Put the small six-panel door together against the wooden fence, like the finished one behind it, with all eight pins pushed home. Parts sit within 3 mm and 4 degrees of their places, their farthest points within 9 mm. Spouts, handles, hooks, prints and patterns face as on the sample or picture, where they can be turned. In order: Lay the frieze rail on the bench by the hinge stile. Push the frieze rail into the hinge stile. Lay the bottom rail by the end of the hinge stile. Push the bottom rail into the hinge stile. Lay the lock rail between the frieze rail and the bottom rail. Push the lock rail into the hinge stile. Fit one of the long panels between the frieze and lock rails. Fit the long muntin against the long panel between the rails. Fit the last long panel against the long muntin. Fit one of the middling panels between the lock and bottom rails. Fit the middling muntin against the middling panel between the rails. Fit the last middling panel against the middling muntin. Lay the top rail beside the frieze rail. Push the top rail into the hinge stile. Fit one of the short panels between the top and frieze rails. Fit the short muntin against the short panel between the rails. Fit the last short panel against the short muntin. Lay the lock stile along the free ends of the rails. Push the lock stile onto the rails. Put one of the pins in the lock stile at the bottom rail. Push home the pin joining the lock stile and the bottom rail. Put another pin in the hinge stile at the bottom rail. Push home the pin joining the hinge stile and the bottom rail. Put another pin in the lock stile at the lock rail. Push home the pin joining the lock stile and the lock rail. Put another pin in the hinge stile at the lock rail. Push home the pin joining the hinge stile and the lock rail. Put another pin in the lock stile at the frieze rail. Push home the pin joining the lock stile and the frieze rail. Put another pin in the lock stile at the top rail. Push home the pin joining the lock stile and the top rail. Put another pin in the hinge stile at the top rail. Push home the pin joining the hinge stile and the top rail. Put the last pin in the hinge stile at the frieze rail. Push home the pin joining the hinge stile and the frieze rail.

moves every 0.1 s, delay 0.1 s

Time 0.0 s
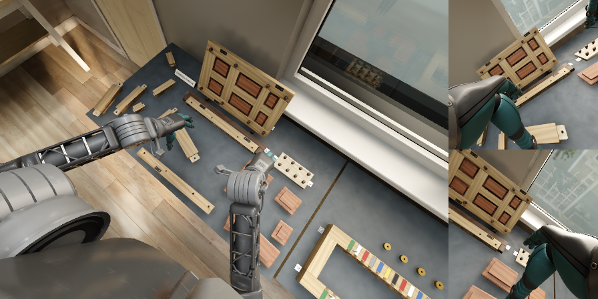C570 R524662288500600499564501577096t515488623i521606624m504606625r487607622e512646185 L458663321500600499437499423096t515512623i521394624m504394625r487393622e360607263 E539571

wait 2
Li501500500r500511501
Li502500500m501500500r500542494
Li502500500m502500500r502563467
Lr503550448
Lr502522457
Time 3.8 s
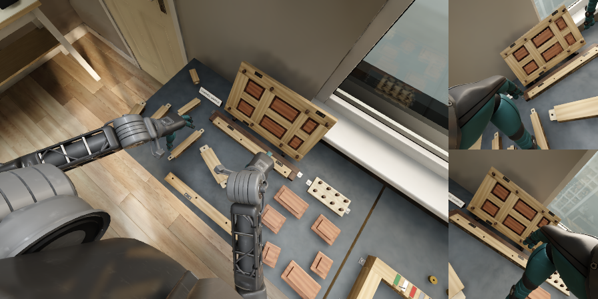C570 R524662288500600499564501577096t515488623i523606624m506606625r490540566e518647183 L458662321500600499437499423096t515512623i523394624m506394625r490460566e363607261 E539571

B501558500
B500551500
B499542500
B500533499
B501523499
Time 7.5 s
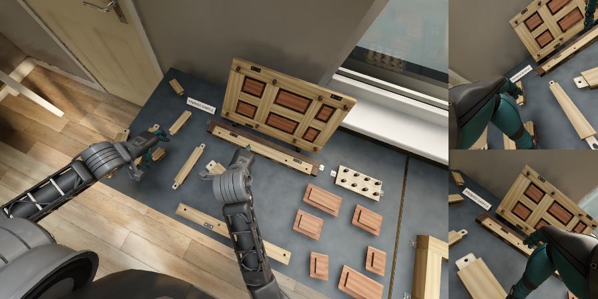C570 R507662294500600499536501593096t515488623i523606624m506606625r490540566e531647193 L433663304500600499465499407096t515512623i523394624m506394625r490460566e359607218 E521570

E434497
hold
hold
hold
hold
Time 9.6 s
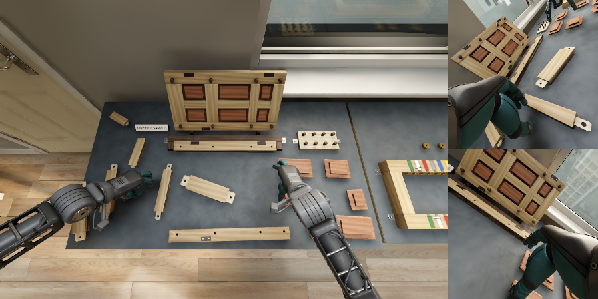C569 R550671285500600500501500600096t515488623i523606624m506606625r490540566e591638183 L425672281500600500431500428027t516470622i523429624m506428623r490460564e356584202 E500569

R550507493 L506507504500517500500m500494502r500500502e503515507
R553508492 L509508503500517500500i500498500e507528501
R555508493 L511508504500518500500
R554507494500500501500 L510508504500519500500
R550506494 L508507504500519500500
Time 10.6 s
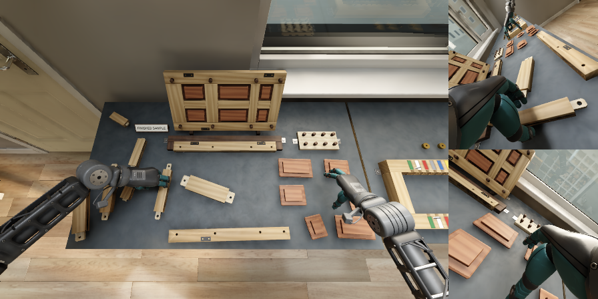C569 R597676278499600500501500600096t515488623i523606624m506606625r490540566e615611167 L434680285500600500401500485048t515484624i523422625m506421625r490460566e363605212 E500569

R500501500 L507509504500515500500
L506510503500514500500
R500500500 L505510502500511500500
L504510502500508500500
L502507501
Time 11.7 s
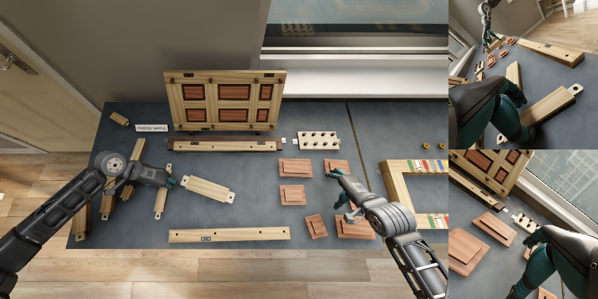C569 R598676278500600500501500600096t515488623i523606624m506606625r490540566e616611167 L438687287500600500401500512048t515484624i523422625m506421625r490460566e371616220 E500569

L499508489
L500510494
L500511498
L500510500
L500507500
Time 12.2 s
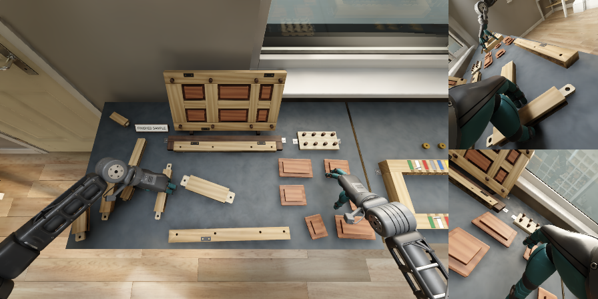C569 R598676278500600500501500600096t515488623i523606624m506606625r490540566e616611167 L438691283500600500401500512048t515484624i523422625m506421625r490460566e370615217 E500569

hold
hold
Lt500496500i500503500m500504500
Lt500494500i500505500m500505500
Li500505500m500505500
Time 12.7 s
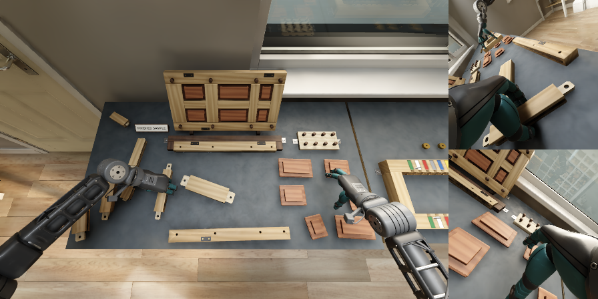C569 R598676278500600500501500600096t515488623i523606624m506606625r490540566e616611167 L438693283500600500401500512044t515483624i523423625m506424625r490460566e371616217 E500569

Lt500496500i500505500m500505500
Lt500497500i500505500m500505500
Lt500497500i500505500m500505500
Lt500497500i500505500m500505500
Lt500496500i500505500m500501500
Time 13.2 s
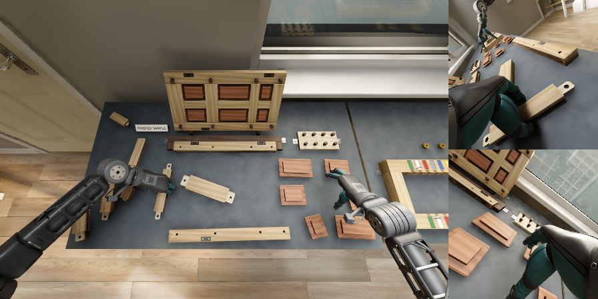C569 R598676278500600500501500600096t515488623i523606624m506606625r490540566e616611167 L438693283500600500401500512031t515477624i524431625m506431626r490460566e371616217 E500569

Lt500496499i500502499m500502499
Lt501480494i499509497m500510496r500500498
Lt503465487i498516495m499517493r500500497
Lt504461483i498519493m499519491r500500497
Lm499518492r500500497
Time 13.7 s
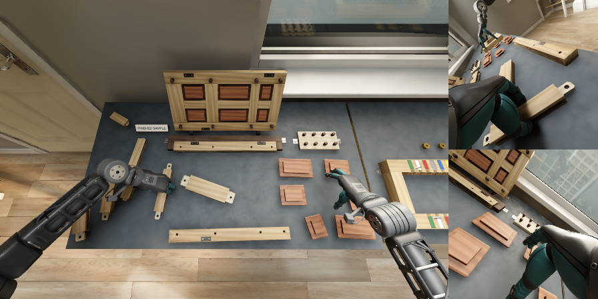C569 R598676278500600500501500600096t515488623i523606624m506606625r490540566e616611167 L438693283500600500401500512025t515474623i524434625m506434624r490460564e371616217 E500569

L500491500i497519493m500519492r500500497
L501479500500500499500t505463483r500500497
L512473502500499498500r500500497
L527475504
L543483506500499499500t504463484r500499497
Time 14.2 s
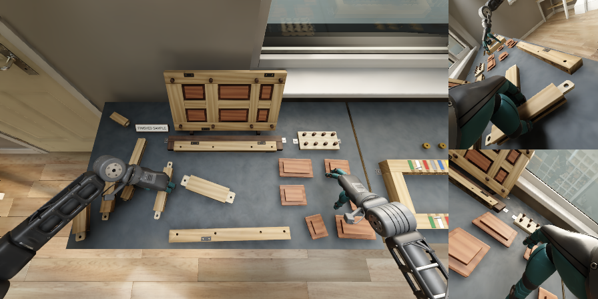C569 R598676278499600500501500600096t515488623i523606624m506606625r490540566e616611167 L441684283502600500401502511024t516473623i523434625m507434625r490460559e369614217 E500569

L552493507500498499500
L555499507
L555500507500498500500r500499499
L554500507500498500500
L554500507500498500500
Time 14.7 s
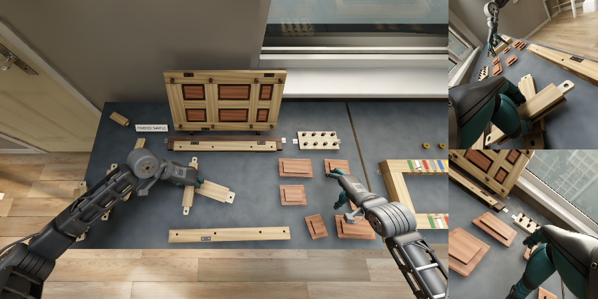C569 R598676278500600500501500600096t515488623i523606624m506606625r490540566e616611167 L469682287502600500400502508024t516473623i523434625m507434625r490458556e382626226 E500569

L555500507501498500500
L555499508501498499500
L554499508500498499500
L554500507500498500500
L555500507501498500500
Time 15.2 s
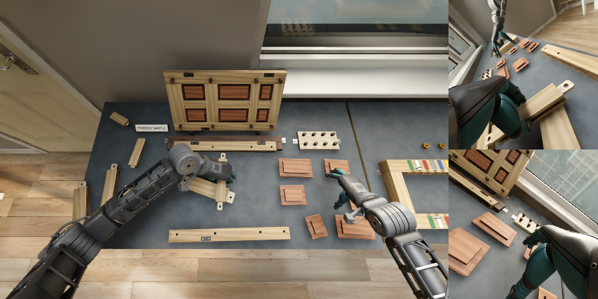C569 R598676278500600500501500600096t515488623i523606624m506606625r490540566e616611167 L498682290503600499400503505024t516473623i523434625m507434625r490458556e402635237 E500569

L554500507501498500500
L550503507500498499500
L544508506500498499500
L530513504
L515516502
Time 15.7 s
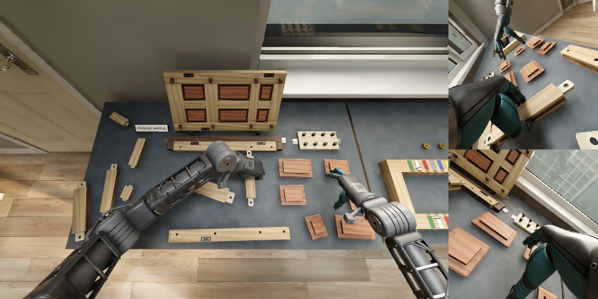C569 R598676278500600500501500600096t515488623i523606624m506606625r490540566e616611167 L525684293503600500400503502024t516473623i523434625m507434625r490458556e425638245 E500569

L504512501
hold
L500500500
hold
L500500500
L500504500
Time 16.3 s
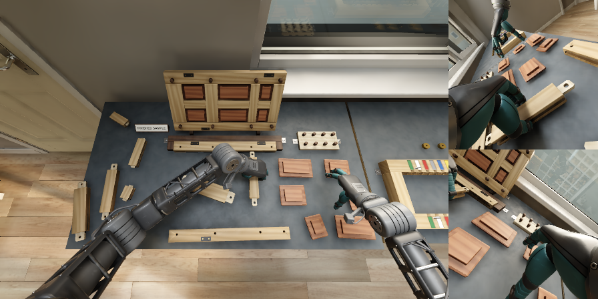C569 R598676278500600500501500600096t515488623i523606624m506606625r490540566e616611167 L527688294503600500400503501024t516473623i523434625m507434625r490458556e429639245 E500569

L500510500
L500512499
L499512499
L499508500
hold
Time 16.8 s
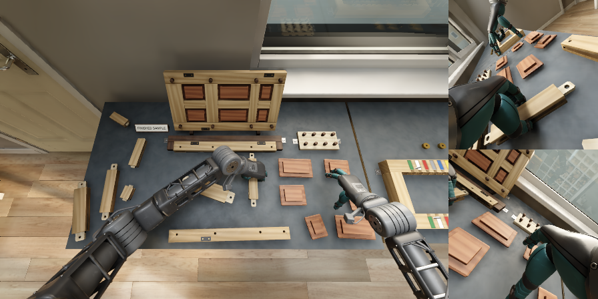C569 R598676278500600500501500600096t515488623i523606624m506606625r490540566e616611167 L527693294503600500400503501024t516473624i523434625m507434625r490458556e429639245 E500569

hold
L499502501500499501500
R500500500 L500500502
L500500504500499501500
L499500506
L499500506
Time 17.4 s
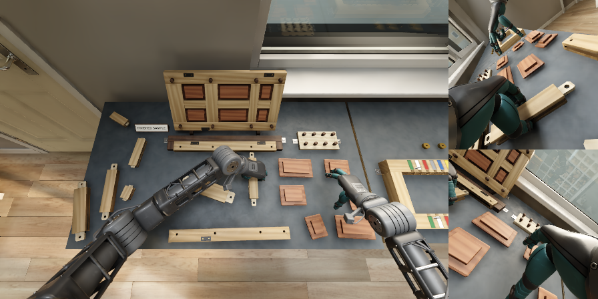C569 R598676278500600500501500600096t515488623i523606624m506606625r490540566e616611167 L527693294503600501400503501024t516473623i523434625m507434625r490458556e430639245 E500569

L499500506
L500500504
hold
hold
L499500501t502471490i499514496m499515494r500499500
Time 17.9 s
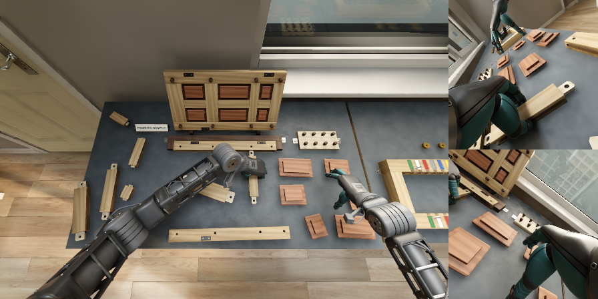C569 R598676278500600500501500600096t515488623i523606624m506606625r490540566e616611167 L527693296503600500400503500024t516473624i523434625m507434625r490458556e430639246 E500569

L499501500t501490498i500505499m499505499
L500501500t500501500i500499500m500499500r500501500
Lt500503500i499497500m500497500r500501500
Lt500504499i499495500m500494500
L500501498t500508500i500490500m500491500r500501504
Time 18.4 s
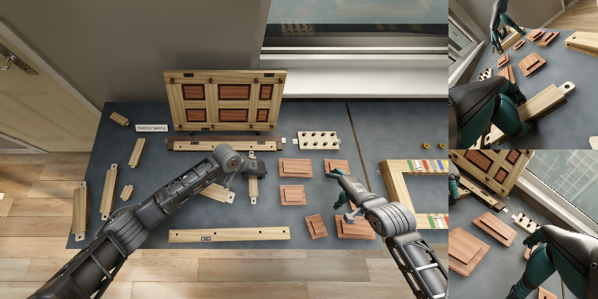C569 R598676278500600500501500600096t515488623i523606624m506606625r490540566e616611167 L527693296503600501400503500030t516476624i523431625m507431625r490458556e430639246 E500569

L500500487r500501505
L500500474t499503500i501497500m500497500r500500507
L500501460499500501500t499500500r500501506
L501501450
L501501446500500502500
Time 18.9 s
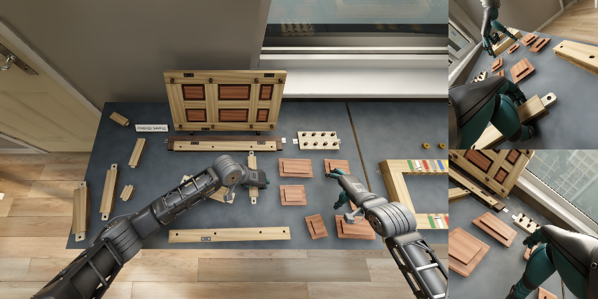C569 R598676278500600500501500600096t515488623i523606624m506606625r490540566e616611167 L527693283502600500400502500044t515482624i524424625m507424625r490460564e427641240 E500569

L499501447r500500501e489509470
L490500461500501501500e484505474
L481500478
L481500497
L487500509
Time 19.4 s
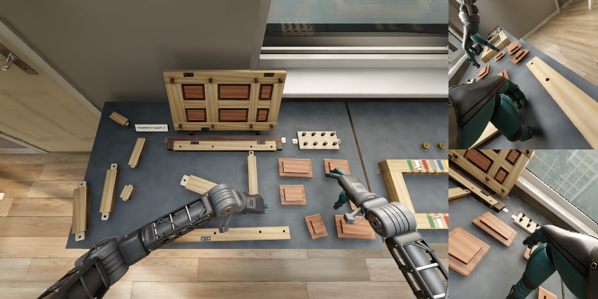C569 R598676278500600500501500600096t515488623i523606624m506606625r490540566e616611167 L522693263500600501400500501043t515482624i524424625m507424625r490460566e418644227 E500569

L494500515
L497500517
L498499522
L498499525m498502500
L499499525m496503500
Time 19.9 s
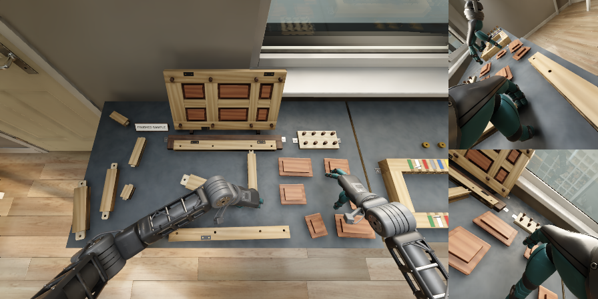C569 R598677278500600500501500600096t515488623i523606624m506606625r490540566e616611167 L519694269500600499400500502044t515482624i524424625m509422625r490460566e416643230 E500569

L499499524
L499499519m495504500
L499499513m496504500
L499499507
L500499502
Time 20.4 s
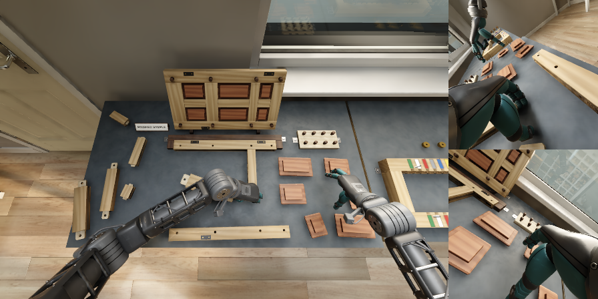C569 R598677278500600500501500600096t515488623i523606624m506606625r490540566e616611168 L519693273500600499400500503043t515482624i524424625m509424625r490460566e418642233 E500569

L500499501m495504500
hold
hold
hold
L501500505
L502500505m499502499
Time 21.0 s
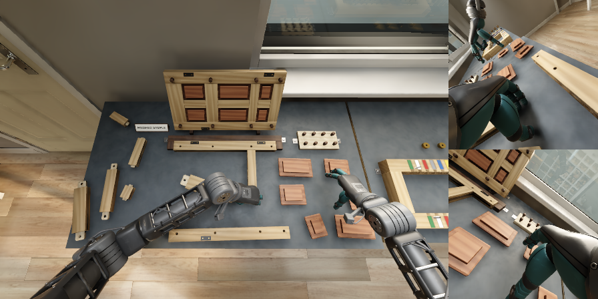C569 R598676278500600500501500600096t515488623i523606624m506606625r490540566e616611167 L519693271500600500400500502043t515482624i524424625m505426626r490460566e417643232 E500569

L502500506m499501499
hold
L500499505m499499500
Lm499498500
Lt500506500i500494500m499491500
L500500502t500514501i500486501m499481500
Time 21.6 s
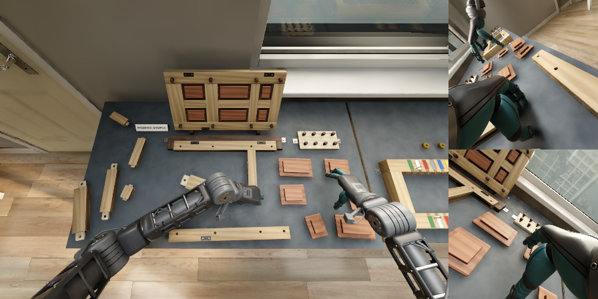C569 R598676278500600500501500600096t515488623i523606624m506606625r490540566e616611167 L520694271500600500400500502042t515482624i524424625m505426625r490460566e418643232 E500569

L500499499i500487500m499480499
L500489498m499483499
L499478498500498500500m501496500
L493473502500494500500m502504501
L486475505500489500500
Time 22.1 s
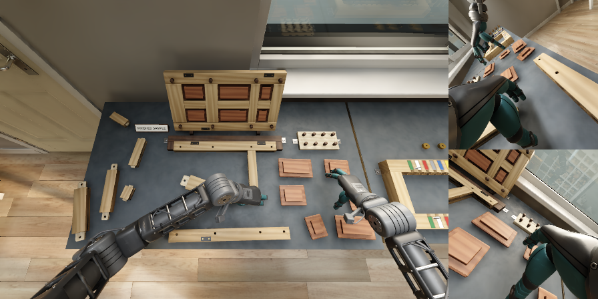C569 R598676278500600500501500600096t515488623i523606624m506606625r490540566e616611167 L520689271500600500400500500075t515496625i524410625m505403624r490460566e417643231 E500569

L481485506500484500500m501504500
L478495506500482500500m500502500
L478499506500482500500
L477500507500482500500
L477500508500481500500
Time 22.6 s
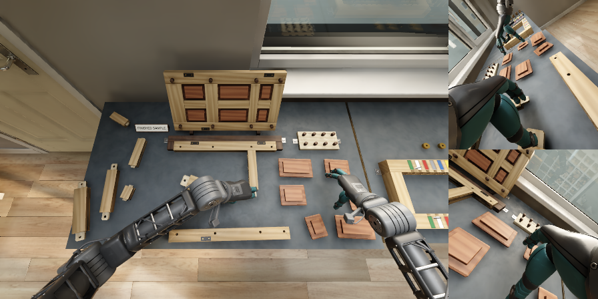C569 R598676278500600500501500600096t515488623i523606624m506606625r490540566e616611167 L510682274500600500404500473072t515496625i524410625m506410625r490460566e410643224 E500569

L478500507500481500500
L478500507500481500500
L478500507500482500500
L478500507501482500500
L477500507501481500500
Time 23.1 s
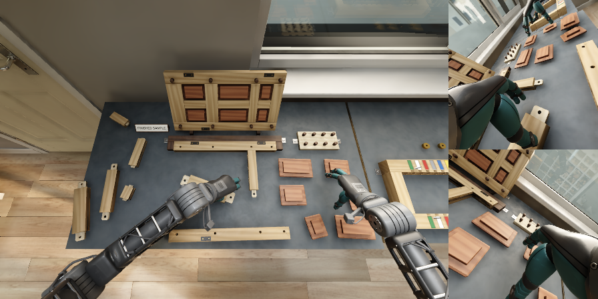C569 R598676278500600500501500600096t515488623i523606624m506606625r490540566e616611167 L498682278500600500419500441072t515496625i524410625m506410625r490460566e405642213 E500569

L477500507500481500500
L478500507500482500500
L478500507500482500500
L479501507500482500500
L481502506500484500500
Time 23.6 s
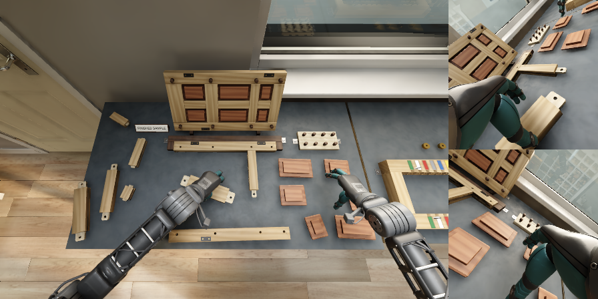C569 R598676278500600500501500600096t515488623i523606624m506606625r490540566e616611167 L486682282500600500444500417072t515496625i524410625m506410625r490460566e404642202 E500569

L483504506501486501500
L486507505501489501500
L491509502500493500500
L496506501500496500500
hold
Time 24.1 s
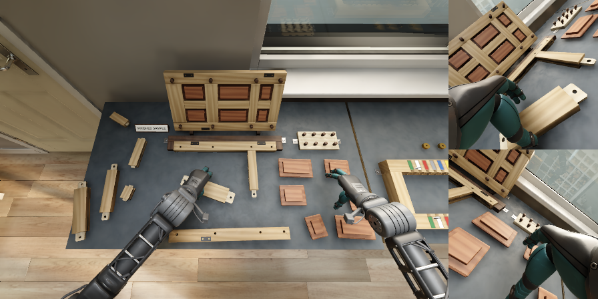C569 R598676278500600500501500600096t515488623i523606624m506606625r490540566e616611167 L478685284500600500464500407072t515496625i524410625m506410625r490460566e406642196 E500569

hold
hold
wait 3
L501500501
hold
hold
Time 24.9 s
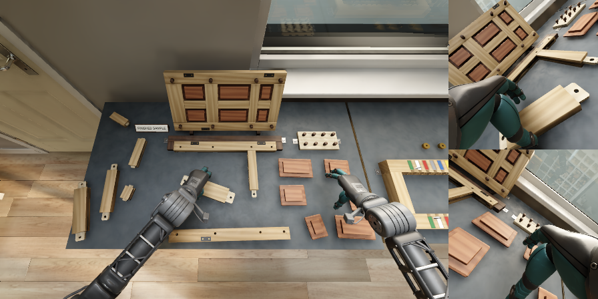C569 R598676278500600500501500600096t515488623i523606624m506606625r490540566e616611167 L477685285500600500466500406072t515496625i524410625m506410625r490460566e407642195 E500569

hold
L505505497
L511510495500501500500
L510513496
L505513498
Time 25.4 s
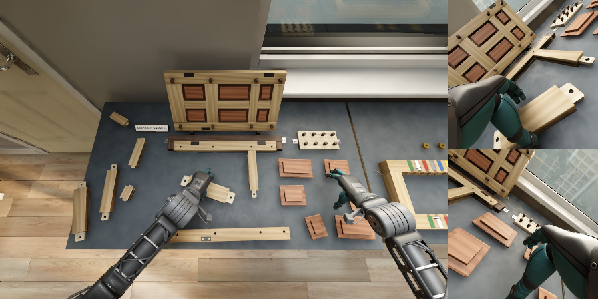C569 R598676278500600500501500600096t515488623i523606624m506606625r490540566e616611167 L480688283499600500465500406072t515496625i524410625m506410625r490460566e409643195 E500569

L501512499
L500511500
L500507500
hold
hold
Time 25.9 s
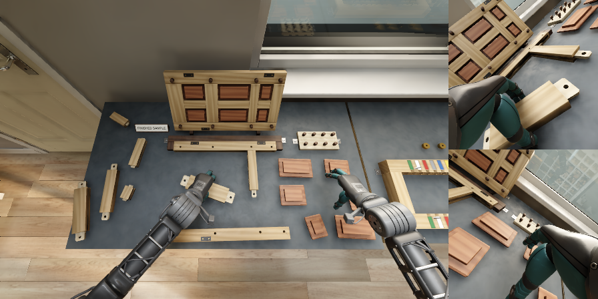C569 R598676278500600500501500600096t515488623i523606624m506606625r490540566e616611167 L481693283500600500465500406072t515496625i524410625m506410625r490460566e410643194 E500569

R493502508500501500500t500505501i500493501m500494500 Lt500497499i500506500m500505500
R486504517t500512501i500485501m500488500
R479506526t500513501i500486501m500488500 Lt500497500i500506500m500505500
R475508531500501499500t500513500i501489500m500488500 Lt500495500i500506500m500505500
R472509534t500512500i501490500m500488500 Lt500494500i500506500m500505500
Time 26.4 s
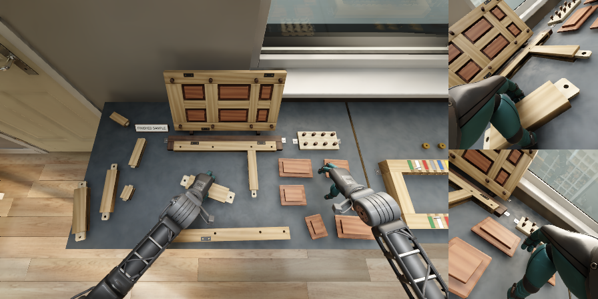C569 R591679286500600500502500600077t515500624i523590626m506594625r490540566e614617174 L481693283500600500465500406062t515493624i524417625m506415625r490460566e410643194 E500569

R470509536500501500500t500506500i500497500m500490500 Li500505500m500505500
R473509533t500505500i500496500m500495500 Lt500495500i499500500m500505500
R478510527t500504500m500499500 Lt500501500i500499500m500505500
R485512518501501500500t500513499i499493499m500496499r500501498 Lt500493500i500503500m500503499
R491512510t500503500i500498500m500497500r500500499 Lt501476497i499512499m500510498r500500498
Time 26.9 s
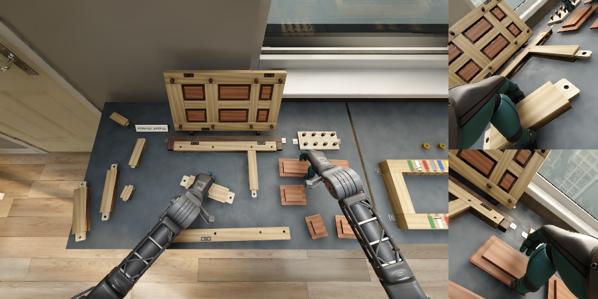C569 R578684303500600500503500600056t515511624i524582626m506583625r490540566e607632192 L481693283499600501465500406055t515490624i524420625m506421626r490460566e410643194 E500569

R496508503500500500500t500498500i500501500m501500500r500500501 Lt503460490i498519497m500517495r500500497
Rm500502500r500500501 Lt504457487i498521496m499520494r500500497
Lt504456486i498523495m499521493r500500497
Ri500501500 Lm499522493r500500497
R500500500t500499500 Lr500500497
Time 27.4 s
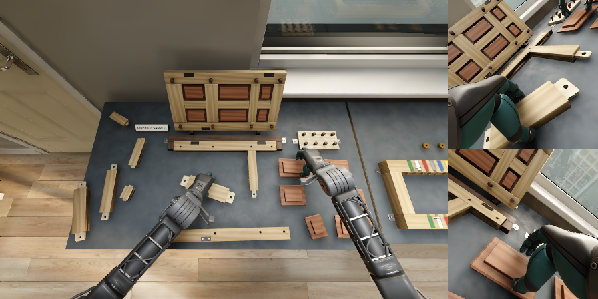C569 R577687305500600500504500600055t515512624i524582625m506582625r490540566e604634195 L481693283500600501465500406050t515486624i524422625m506422625r490460562e410643194 E500569

L500498500r500499497
L500489500500500499500
L499478500501501499500r500499497
L495474502502506499500
L491476504502512499500
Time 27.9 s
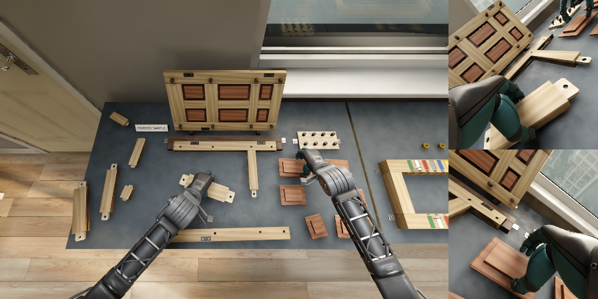C569 R577687305500600500504500600056t515511624i524582625m506583625r490540566e604634195 L481687283501600501463502407050t515486625i524422625m506422625r490459557e409643194 E500569

L486484505501516500500r500499499
L485493505500517500500
L485498505500518500500
L485499506500518500500
L484500506499518500500
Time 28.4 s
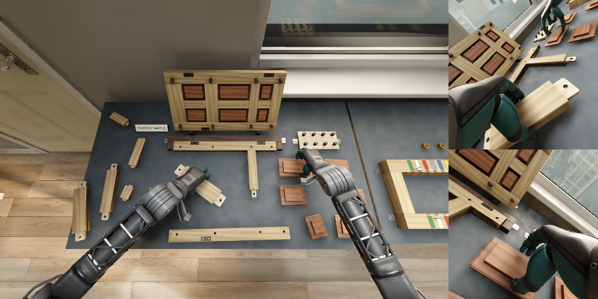C569 R577687305500600500504500600056t515511624i524582625m506583625r490540566e604634195 L473682286502600503437503422050t515486625i523422625m506422625r490458556e393636203 E500569

L484500506499518500500
L485500505500518500500
L485500505500518500500
L485500505500518500500
L484499506499518500500
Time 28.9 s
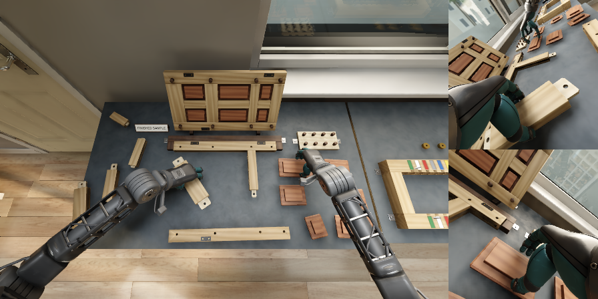C569 R577687305500600500504500600056t515511624i524582625m506583625r490540566e604634195 L465682289502600502415503447050t515486625i523422625m506422625r490458556e379626214 E500569

L485500505499518500500
L485500506500518500500
L485500505500518500500
L485500506500518500500
L485503505499518501500
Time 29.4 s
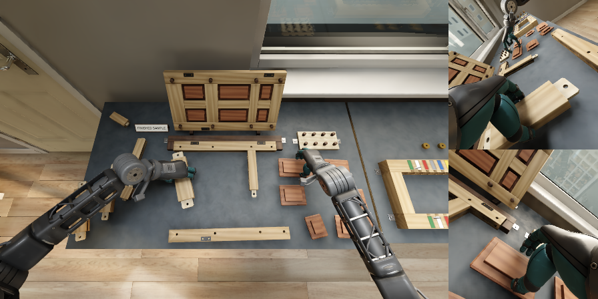C569 R577687305500600500504500600056t515511624i524582625m506583625r490540566e604634195 L457682292503600501402503478050t515486625i523422625m506422625r490458556e373618223 E500569

L486507505500517501500
L490516504500512500500
L494524503500507500500
L497524501
L499519500500501500500
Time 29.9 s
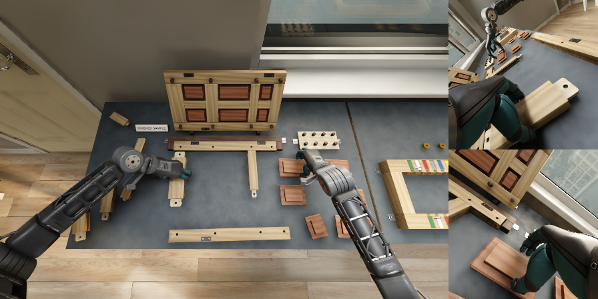C569 R577687305500600500504500600056t515511624i524582625m506583625r490540566e604634195 L451690294503600500400503501050t515486625i523422625m506422625r490458556e376619227 E500569

L500510499
L500503500
Lt503457486m500521494r500499500
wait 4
R501500500
hold
hold
hold
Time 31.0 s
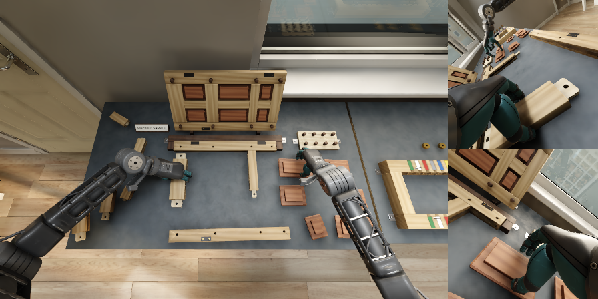C569 R577687305500600500504500600056t515511624i524582625m506583625r490540566e604634195 L452693294503600500400503501050t515486624i524422625m507422625r490457556e377621228 E500569

R501499500 L499500500
L498499502
L498498505
L499498507
L500499508
L500499507
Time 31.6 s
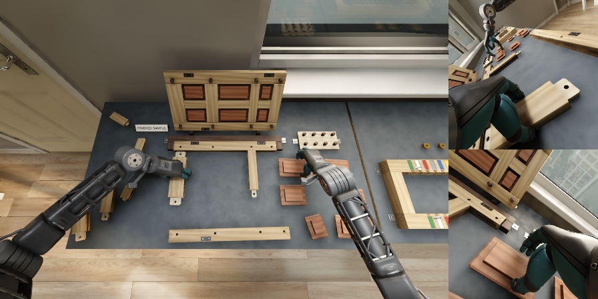C569 R577687305500600500504500600056t515511624i524582625m506583625r490540566e604634195 L451692296503600500400503501050t514486624i524422625m507422625r490457556e378621228 E500569

L500499504
R499500501
hold
hold
L499499504500500500500
